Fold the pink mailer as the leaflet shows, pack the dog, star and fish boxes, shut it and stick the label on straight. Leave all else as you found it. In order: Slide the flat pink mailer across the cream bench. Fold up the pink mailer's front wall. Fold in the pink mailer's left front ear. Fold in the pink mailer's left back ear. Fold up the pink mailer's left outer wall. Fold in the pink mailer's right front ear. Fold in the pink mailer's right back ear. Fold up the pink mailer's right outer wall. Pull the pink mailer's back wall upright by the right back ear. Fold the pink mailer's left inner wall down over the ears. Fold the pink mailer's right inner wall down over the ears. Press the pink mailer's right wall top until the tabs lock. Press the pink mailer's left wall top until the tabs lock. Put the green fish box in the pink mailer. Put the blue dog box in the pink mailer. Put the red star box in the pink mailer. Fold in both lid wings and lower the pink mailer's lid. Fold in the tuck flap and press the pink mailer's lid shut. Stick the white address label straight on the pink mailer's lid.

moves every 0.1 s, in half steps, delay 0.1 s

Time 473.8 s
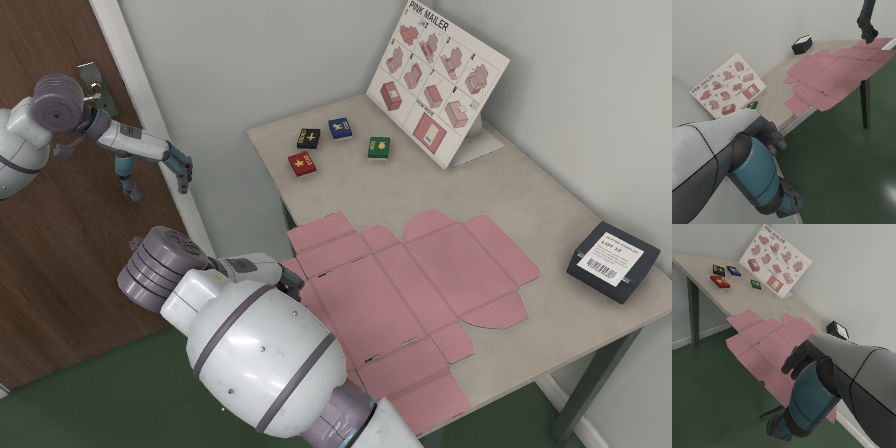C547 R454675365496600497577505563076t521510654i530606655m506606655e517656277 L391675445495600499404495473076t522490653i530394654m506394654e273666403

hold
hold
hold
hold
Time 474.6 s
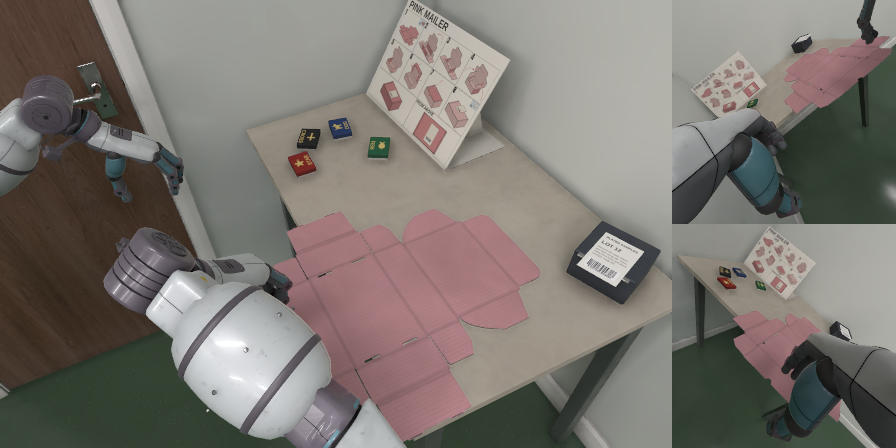C547 R452676366495600497575506566076t521510654i530606655m506605655e516653274 L389676444495600499404495473075t522490653i530394654m506394654e270665404

R585522522506462509500t500510500i500490500m500490500e521496397 L595530452t500489500i500511500m500511500e542476548
R581520521508462509500t500510500i500489500m500489500e509518407 L588530453t500489500i500511500m500511500e554496542
R577518522510464509500t500510500i500489500m500488500 L586528455499500496500t500490500i500511500m500511500e564522534
R578518519510464509500t500509500i500493500m500494500 L586526453504498487500t500491500i500510500m500510500
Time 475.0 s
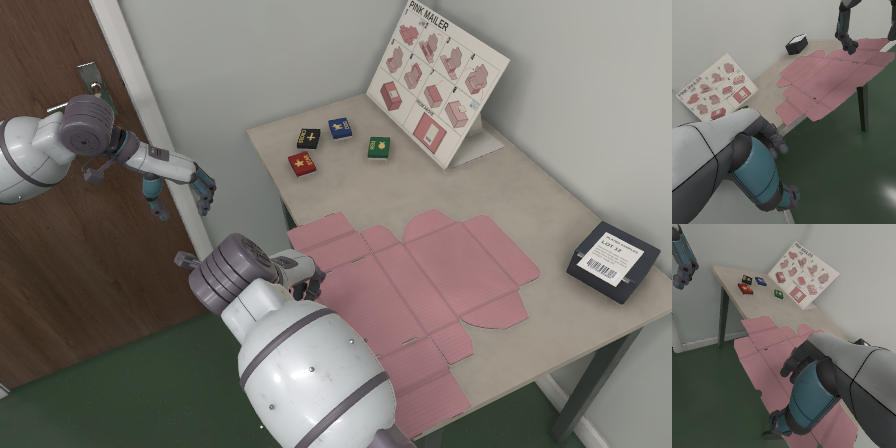C547 R469680371491600497554507584057t521518654i530596655m506595655e521650255 L408682434494600499404494473053t522480653i530406654m506405654e278659414

R584518518508464509500t500510500i500494500m500495500 L587524451507496479500t500491500i500504500m500505500
R586520516508462509500t500502499i500496499m500498499 L585524449510496472500t500497500i500503500m500504500
R586518516510464509500t501512497i500488497m500493498 L583522450511496470500t500497500
R584520517510464509500t500501500i500498500m500499500 L581524450512496472500t500496499i500504500m500503500
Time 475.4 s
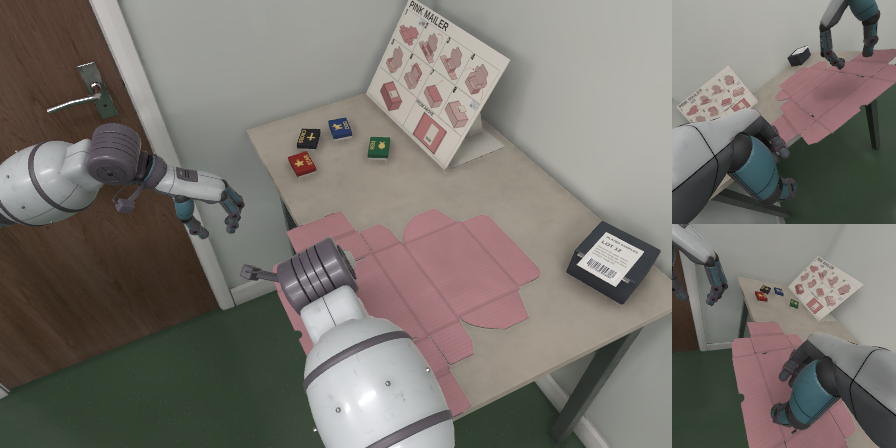C547 R485684375486599498530506595038t521529654i530588655m506587655e522651243 L427687424506600503405506471035t522470653i530414654m506414654e290672414

R586520516507464507500t500507499i500497500m500498500 L581526448510496472500t499500500i500501500m500501500
R588520516507464507500t501515497i500492499m500496499e500498500 L580528442510496472500t500496500i500502500m500501500
R588520516507464507500t500498500i500502500m500501500e500500512 L572528435512496472500t500501500i500499500m500499500
R587518514507462507500 L562528423512496472500
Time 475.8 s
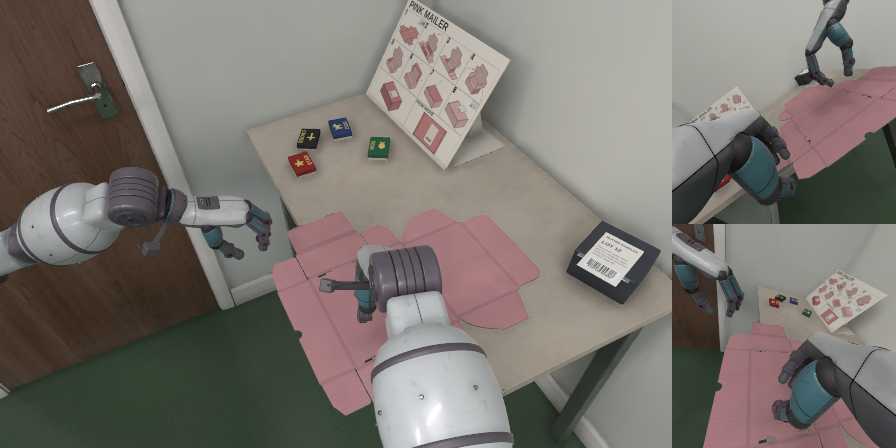C547 R502688378481598498503503600025t522536652i530581654m506583654e521651240 L444692414525596510409527469031t521468653i530417654m506417654e300690405

R585520514507462507500 L550530411512496472500t500501500
R586518516507464507500 L541528402512496472500
R586522516505464505500 L534526397512496472500
R586524518505462505500 L531524395510496472500
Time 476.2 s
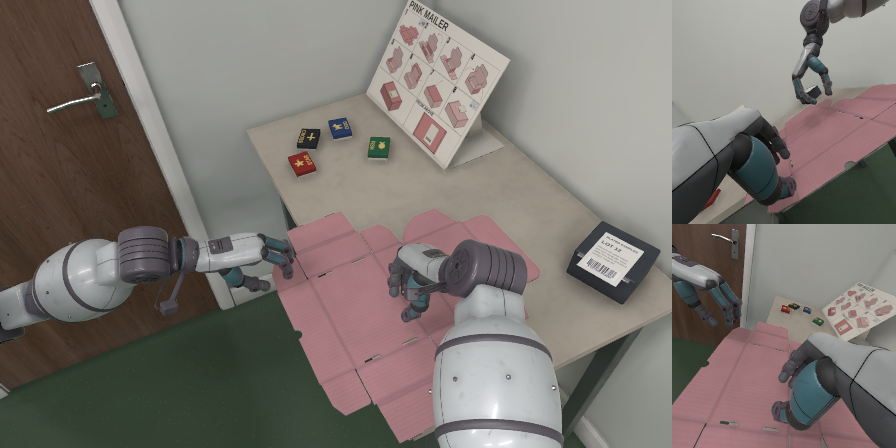C547 R520692381475597497477497597034t522531653i530585654m506585654e520653248 L456697397543589518417546469032t522468653i530416655m506416654e306709386

R582530519505462505500 L529526396510496472500
R570544521505464505500 L528530400510496472500
R556558519505466503500 L529538404510496474500
R533546513502476502500 L526560423509496478500
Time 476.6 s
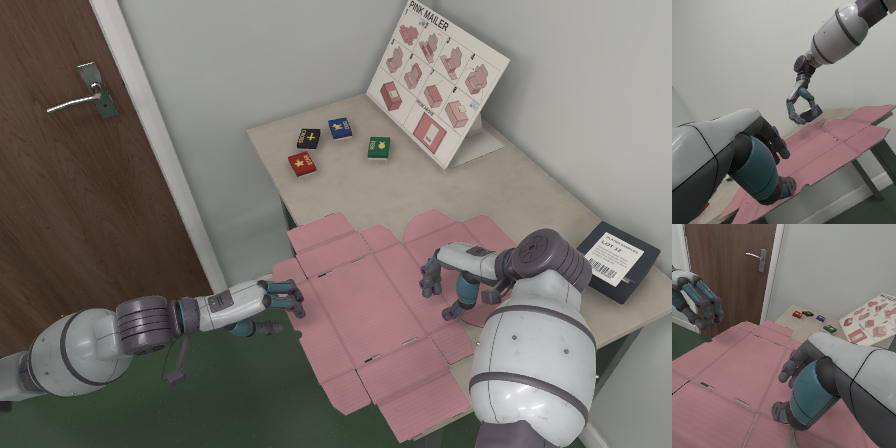C547 R536699384471596494452491587034t521531653i530585654m506585654e517654267 L463701376558577526429564470032t522468653i530416655m506416654e308724354

R513520506e494486537 L519580446506498485500
L512566472503500491500
L504530489
L500506500
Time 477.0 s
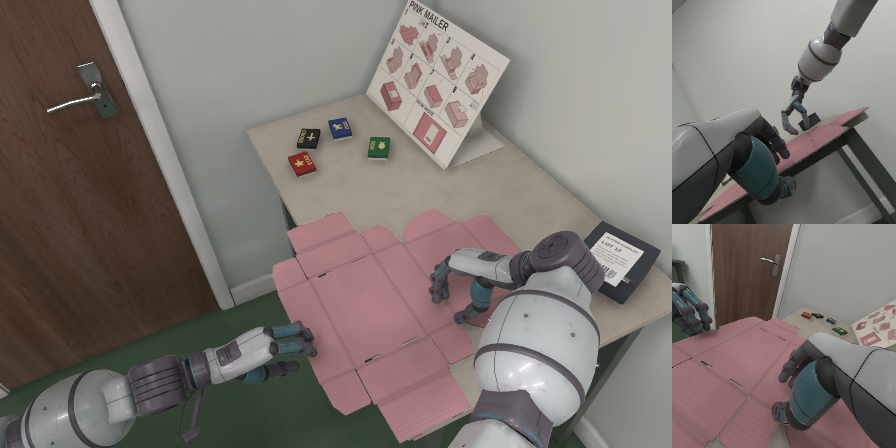C547 R540704385471595492443489582034t521531653i530585654m506585654e515652278 L468714364566569531438573472032t522468653i530416655m506416654e306727326

hold
hold
hold
hold
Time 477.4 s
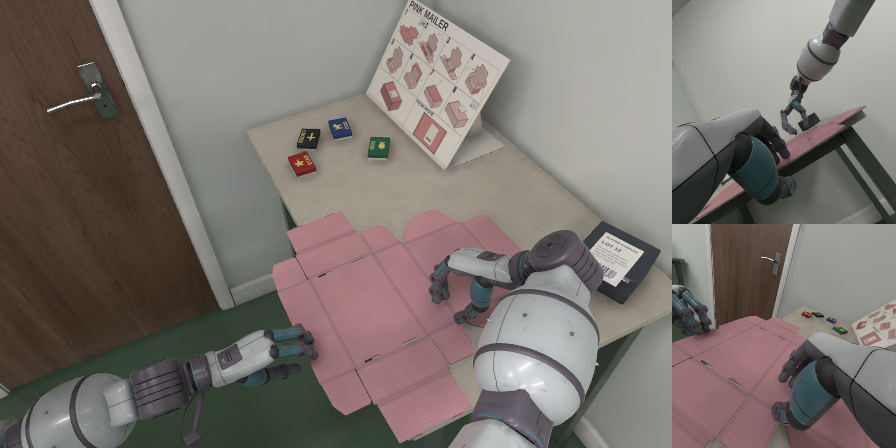C547 R540705386471595492443490582034t521531653i530585654m506585654e515652277 L468714364566568530438573472032t522468653i530416655m506416654e305727325

R502498500 L502500502
hold
hold
hold
R500514498 L522498513
